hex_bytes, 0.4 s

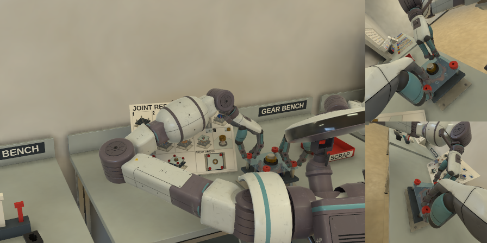R 434 835 1586, -2 100 0, -97 -2 25, 14, tips 15 41 152, 35 75 154, 8 77 153. L 271 831 1648, 2 100 1, -97 3 -22, 15, tips 27 -40 153, 35 -76 155, 8 -74 153. Base. Camera 959, 1 39 92, 100 -2 0

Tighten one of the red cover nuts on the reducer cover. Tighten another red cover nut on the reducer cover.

8048037FE80280F7F5FC371D63D8B582D8E085B8018C585E8037F97FE8068167E5F8F83E9B88B58316FA85E80874A855800800800
